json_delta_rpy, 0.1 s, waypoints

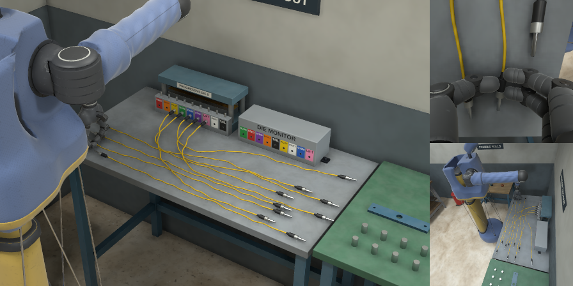R 569 106 2, -1 0 -100, -97 23 1, 4, tips 0 -14 158, 15 12 159, -15 14 159. Base. Camera -1208 -1220 1414, 76 35 -55, 41 -91 0

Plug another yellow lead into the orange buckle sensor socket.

{"arm": {"position": {"x": 0.5, "y": -0.2, "z": 20.2}, "grip": 0.00, "thumb": {"thumb_x": 0.0, "thumb_y": 16.6, "thumb_z": -10.1}, "index": {"index_x": 0.0, "index_y": -13.6, "index_z": -7.2}, "middle": {"middle_x": 0.0, "middle_y": -14.9, "middle_z": -7.5}}, "base": {"forward": -0.4, "left": 0.0, "turn_left": 0.0}}
